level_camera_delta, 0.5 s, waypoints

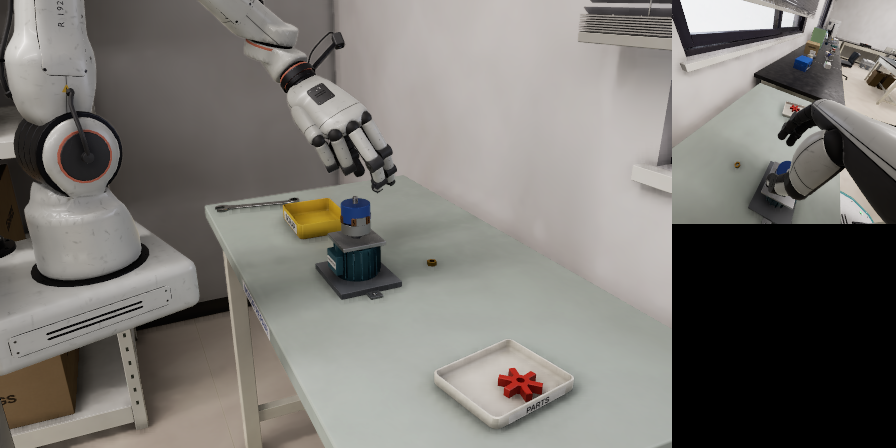R 48 309 1018, 35 92 14, 43 -2 -90, 69, tips 21 21 177, 34 112 178, 9 111 178, -14 57 94, -30 55 85. Camera 1314, -1 37 93, 100 4 0

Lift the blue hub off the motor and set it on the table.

R473522492502503496497t499501500i500498500m500499500r499500500l501500500
